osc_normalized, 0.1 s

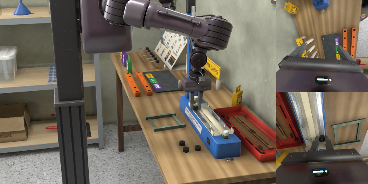R 403 -50 84, 0 0 -100, -100 3 0, 22. L 412 304 280, 19 -11 -98, -94 27 -22, 110. Base. Camera -105 -1372 726, 18 91 -38, 98 -20 -1

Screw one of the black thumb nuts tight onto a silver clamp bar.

[0.000, 0.000, 0.000, 0.000, 0.000, -0.363, 1.00, 0.000, 0.000, 0.000, 0.000, 0.000, 0.000, -1.00, 0.000, 0.000, 0.000]
